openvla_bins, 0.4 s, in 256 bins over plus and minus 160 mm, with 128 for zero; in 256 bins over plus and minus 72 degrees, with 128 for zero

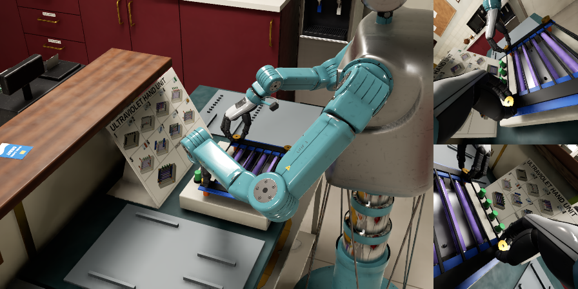R 67 -28 1746, 2 82 57, -99 7 -7, 22, tips 15 29 124, 24 66 126, 7 66 125. L -31 101 1555, 1 83 56, 0 56 -83, 23, tips 16 -28 125, 24 -65 126, 6 -66 125. Base. Camera 1070, -2 -83 -56

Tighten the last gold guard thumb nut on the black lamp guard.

128 128 127 129 186 168 8 130 146 122 128 123 126 127 122 125 128 128 128 129 187 167 2 130 108 120 127 139 124 128 139 124 128 128 128
